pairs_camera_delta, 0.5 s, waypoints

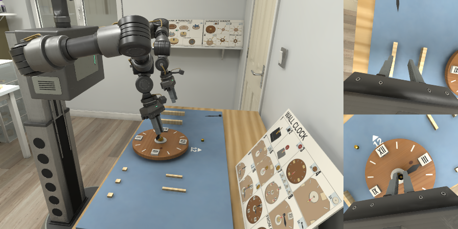R -53 70 999, 29 93 21, -51 34 -79, 14. L 15 -87 1306, 31 89 32, -21 39 -90, 41. Camera 566, 0 -92 -40

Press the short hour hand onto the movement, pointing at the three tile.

R: position x=+3 y=-8 z=+11 rotation rx=+0.3 ry=+1.7 rz=+0.3 grip=-14 | L: position x=+0 y=+0 z=-1
